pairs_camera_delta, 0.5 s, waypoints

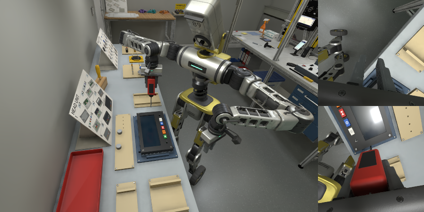R -44 -117 956, -4 76 65, -100 -3 -3, 42. L 219 188 746, -5 76 64, -82 33 -46, 21. Base. Camera 1645, 5 -76 -64

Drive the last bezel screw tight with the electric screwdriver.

R: position x=-77 y=+17 z=-4 rotation rx=-0.3 ry=+1.8 rz=+2.3 grip=-10 | L: position x=+0 y=+0 z=+0 | base forward=+0 left=+0 turn_left=+0.0
